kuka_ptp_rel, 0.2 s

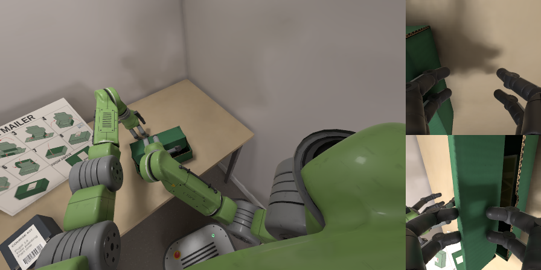R joints -40 -27 55 94 122 103 0, 494 11 129, 69 2 -72, -72 -2 -69, 34, tips 18 -26 129, 18 24 129, -18 25 129, -18 -25 129. L joints -9 39 33 25 157 108 -26, 682 49 69, 10 -22 -97, 99 -1 10, 67, tips 18 41 147, 18 -42 147, -18 -42 147, -18 41 147. Torso joints 676. Base. Camera 99 -29 713, 54 -24 -81, -41 -91 0

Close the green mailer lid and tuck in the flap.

R: PTP_REL {A1 -2.20, A2 -2.13, A3 -4.82, A4 2.77, A5 -0.56, A6 -8.33, A7 7.73}
R: GRIP(31.8)
L: PTP_REL {A1 0.02, A2 0.09, A3 -0.10, A4 -0.05, A5 0.04, A6 -0.05, A7 0.00}
L: GRIP(69.7)
L: SET_index({index_x 0.0, index_y 0.3, index_z -1.0})
